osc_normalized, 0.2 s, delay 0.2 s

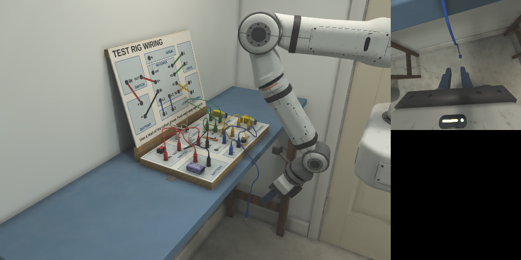R 393 69 709, 55 1 -84, -11 -99 -8, 22. Base. Camera 138 908 1346, 48 -77 -43, -85 -53 0

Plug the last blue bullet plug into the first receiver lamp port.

[-0.003, 0.004, -0.104, -0.044, -0.031, 0.052, 0.60, 0.000, 0.000, 0.000]
